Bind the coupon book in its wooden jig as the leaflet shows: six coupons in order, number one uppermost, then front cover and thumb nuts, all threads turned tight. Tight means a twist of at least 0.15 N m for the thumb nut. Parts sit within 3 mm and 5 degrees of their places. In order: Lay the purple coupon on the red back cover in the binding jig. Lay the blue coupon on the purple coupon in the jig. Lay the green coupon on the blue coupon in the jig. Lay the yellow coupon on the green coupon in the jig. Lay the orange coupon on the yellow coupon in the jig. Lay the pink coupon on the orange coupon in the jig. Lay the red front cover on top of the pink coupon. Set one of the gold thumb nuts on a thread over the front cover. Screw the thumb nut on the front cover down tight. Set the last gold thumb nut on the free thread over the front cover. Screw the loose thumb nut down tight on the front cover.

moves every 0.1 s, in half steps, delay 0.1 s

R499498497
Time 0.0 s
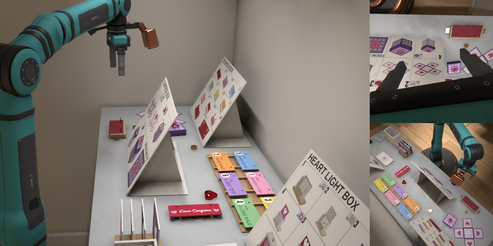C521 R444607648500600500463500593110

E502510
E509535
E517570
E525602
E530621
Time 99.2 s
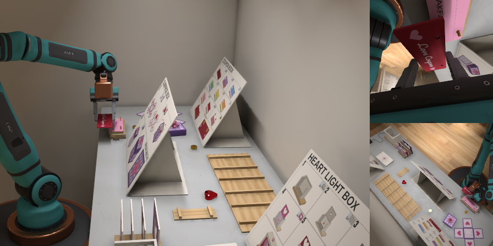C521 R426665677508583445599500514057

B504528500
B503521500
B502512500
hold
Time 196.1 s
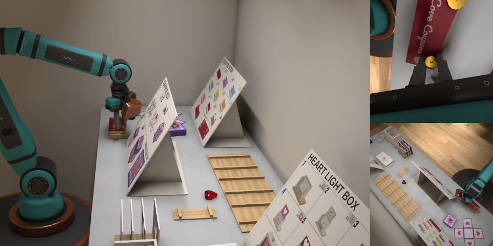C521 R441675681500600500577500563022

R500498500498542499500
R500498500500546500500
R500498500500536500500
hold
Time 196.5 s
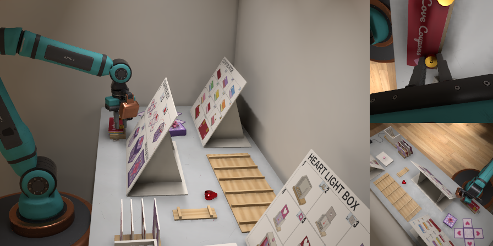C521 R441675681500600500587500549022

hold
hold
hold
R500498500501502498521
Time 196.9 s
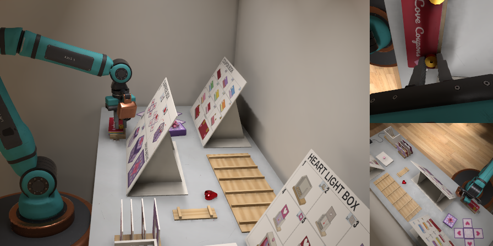C521 R441675681499600500591501541022

hold
hold
hold
R498496499
R496478500498498499500
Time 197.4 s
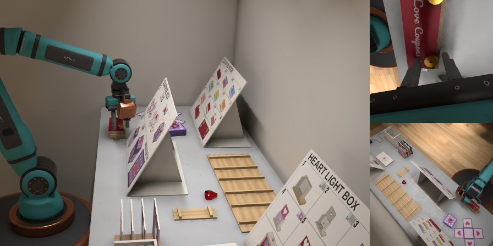C521 R441675681500600500592500540043

R492458503496496498505
R481446513489486495500
R469446525484478491500
R458454533479470488500
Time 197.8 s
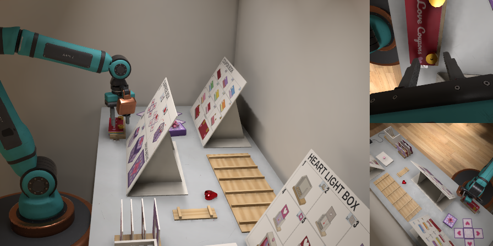C521 R441670681501600498591500542048

R454460537476468485504
R453464538477466484500
R456468541477466483500
R454468541479466481500
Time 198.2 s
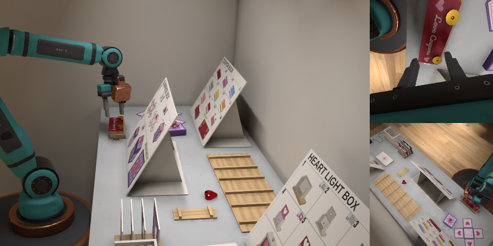C521 R434663687510599486582500557052

R455470541479466481505
R455470543481466479500
R458472542481466479500
R458472543482466479500
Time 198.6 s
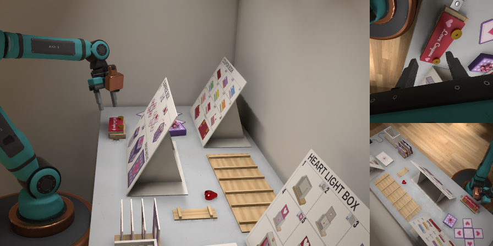C521 R427658694524594477570500572057

R461474540486468481503
R468480533489474483500
R476486525492482489500
R486492514496490493500
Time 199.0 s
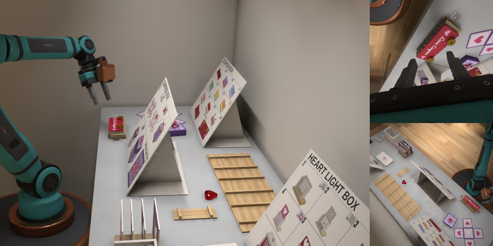C521 R421654700539588474556499583060

hold
hold
hold
hold
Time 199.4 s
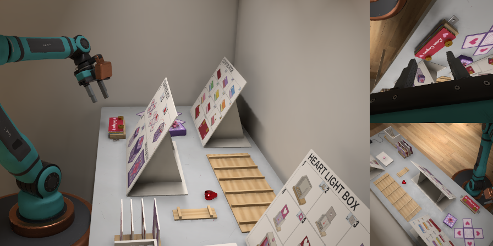C521 R419653702543587474552500585060

hold
hold
hold
hold
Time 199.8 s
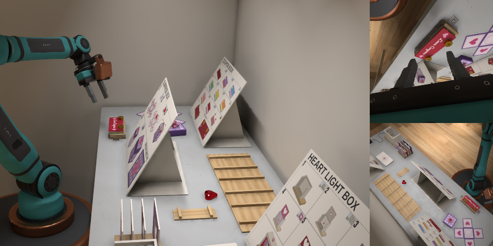C521 R419653702543587474552500585060

hold
hold
hold
hold
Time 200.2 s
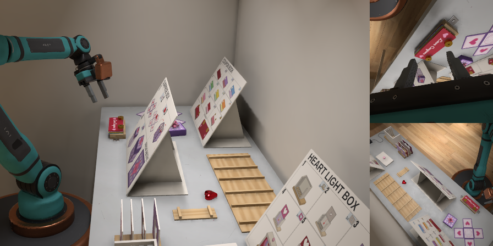C521 R419653702543587474552500585060

done
